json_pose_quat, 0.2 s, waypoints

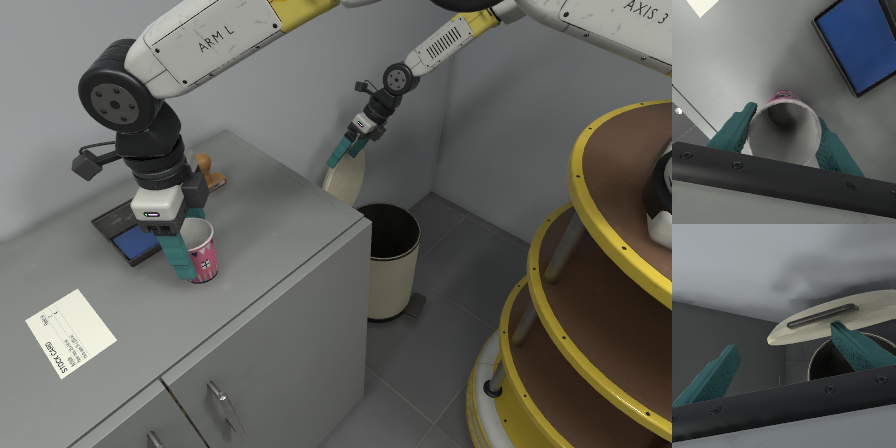R 807 75 614, 36 40 -84, 22 -92 -34, 110. L 598 615 850, 0 0 -100, 66 -75 0, 65. Camera 148 764 1328, 50 -49 -71, -72 -69 -2
{"right": {"position": [0.807, 0.075, 0.614], "rotation": [0.193, -0.957, -0.071, -0.205], "gripper": 0.110}, "left": {"position": [0.598, 0.615, 0.850], "rotation": [0.000, -0.935, -0.355, 0.000], "gripper": 0.065}}

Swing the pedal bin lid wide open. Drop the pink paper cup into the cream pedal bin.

{"right": {"position": [0.824, 0.079, 0.614], "rotation": [0.193, -0.956, -0.072, -0.208]}, "left": {"gripper": 0.062}}
